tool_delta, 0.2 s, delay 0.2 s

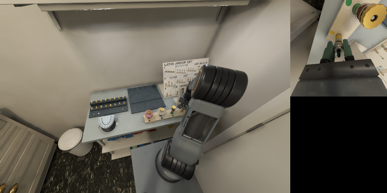R 290 585 424, 0 100 0, -81 0 59, 26. Base. Camera 664, 0 75 67, 100 0 0

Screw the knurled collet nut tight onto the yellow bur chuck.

R500500500500500504474 B500500500
